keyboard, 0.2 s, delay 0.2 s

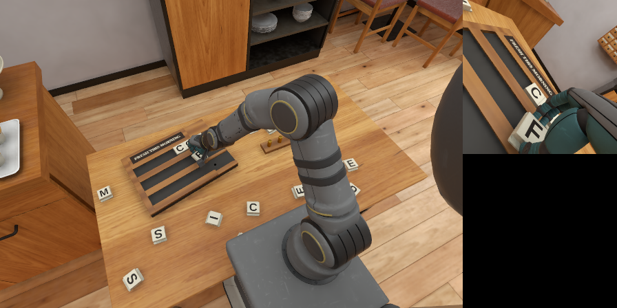R -110 737 481, 0 100 0, -72 0 70, 31, tips 13 16 104, 20 60 105, 5 60 105. Base. Camera 794, 0 84 55, 100 0 0

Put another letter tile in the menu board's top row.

> d8 f2 w33 e3 x15
